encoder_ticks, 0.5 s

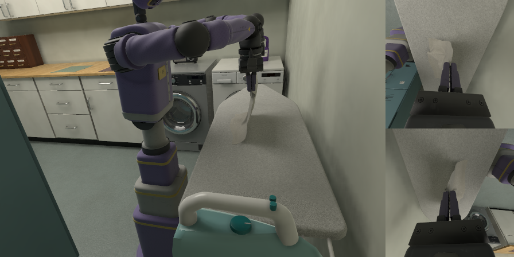R joints 102 22 -93 85 96 -88 -39, 398 -35 1080, 4 2 -100, -97 -22 -4, 2. L joints 106 51 -99 88 97 -89 -55, 404 224 1081, 3 0 -100, 100 -3 3, 2. Torso joints 440. Camera 430 -799 1307, -27 86 -43, 96 26 -9
3203,2293,986,3018,3143,1043,1599,2,3251,2632,916,3055,3146,1033,1422,2,440

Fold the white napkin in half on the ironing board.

3102,2182,929,2713,3071,1186,1417,0,3111,2454,915,2721,3093,1172,1274,5,437
